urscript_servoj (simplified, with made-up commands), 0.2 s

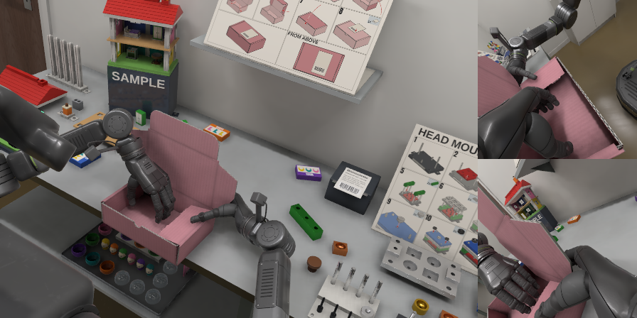R joints 50 24 -32 80 98 -53 21, 585 -24 65, -29 91 -30, 95 30 -1, 96, tips 21 -11 122, 21 106 124, 4 106 126, -13 106 122, -28 104 102. L joints 67 28 -45 87 87 -90 -46, 518 95 36, -3 1 -100, 4 100 0, 72, tips 15 -4 124, 21 -90 126, 4 -91 125, -12 -91 122, -27 -91 109. Torso joints 179. Base. Camera -128 -418 793, 75 33 -58, 48 -87 13
right: servoj([0.8703, 0.4267, -0.5587, 1.3997, 1.7035, -0.9219, 0.3729])
right: rq_move(0)
right: set_thumb([0.021, -0.011, 0.122])
right: set_index([0.021, 0.106, 0.124])
right: set_middle([0.004, 0.106, 0.126])
right: set_ring([-0.013, 0.106, 0.122])
right: set_little([-0.028, 0.104, 0.102])
left: servoj([1.1723, 0.4963, -0.7808, 1.5152, 1.5137, -1.5670, -0.7970])
left: rq_move(64)
left: set_thumb([0.015, -0.004, 0.124])
left: set_index([0.021, -0.090, 0.126])
left: set_middle([0.004, -0.091, 0.125])
left: set_ring([-0.012, -0.091, 0.122])
left: set_little([-0.027, -0.091, 0.109])
set_torso([0.179])
set_base([0.000, 0.000, 0.0000])

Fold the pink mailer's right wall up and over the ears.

right: servoj([0.8620, 0.4240, -0.5562, 1.3964, 1.7033, -0.9171, 0.3498])
right: set_thumb([0.012, -0.008, 0.123])
right: set_middle([0.004, 0.106, 0.125])
right: set_ring([-0.013, 0.107, 0.121])
right: set_little([-0.028, 0.105, 0.102])
left: servoj([1.2233, 0.4960, -0.7600, 1.5422, 1.5351, -1.6041, -0.7509])
left: rq_move(122)
left: set_thumb([0.015, -0.017, 0.124])
left: set_index([0.021, -0.079, 0.126])
left: set_middle([0.004, -0.079, 0.125])
left: set_ring([-0.012, -0.080, 0.122])
left: set_little([-0.027, -0.079, 0.110])
set_base([0.000, 0.000, 0.0004])
